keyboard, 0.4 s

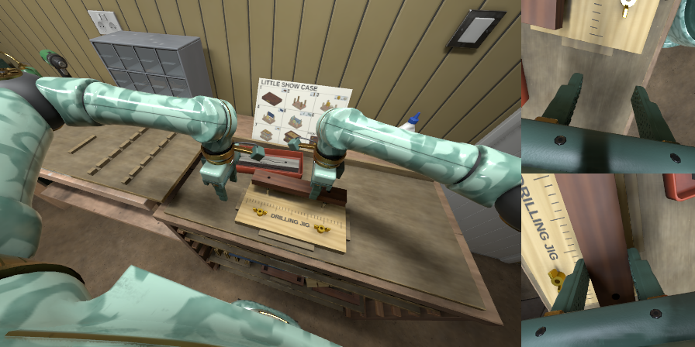R 157 417 293, 0 100 0, 28 0 96, 43. L -88 390 278, 1 100 -1, -29 0 -96, 56. Base. Head 17 50. Camera 524, 0 77 64, 100 0 0

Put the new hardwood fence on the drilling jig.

R> a2 f1 s11 q1 x10
